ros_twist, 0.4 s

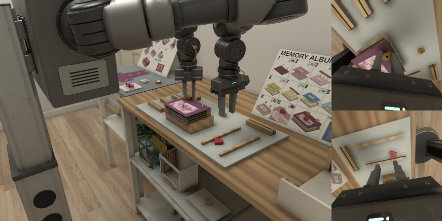R 480 -235 133, 0 0 -100, -100 0 0, 36. L 508 12 109, 0 0 -100, 73 -69 0, 22. Base. Camera -115 -812 512, 47 78 -41, 84 -54 -5

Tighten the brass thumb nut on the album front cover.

right_twist: {linear: {x: 0.000, y: 0.000, z: 0.000}, angular: {x: 0.00, y: 0.00, z: 0.00}}
right_gripper: {position: 0.036}
left_twist: {linear: {x: 0.000, y: 0.000, z: 0.000}, angular: {x: 0.00, y: 0.00, z: -0.07}}
left_gripper: {position: 0.033}
cmd_vel: {linear: {x: 0.000, y: 0.000}, angular: {z: 0.000}}
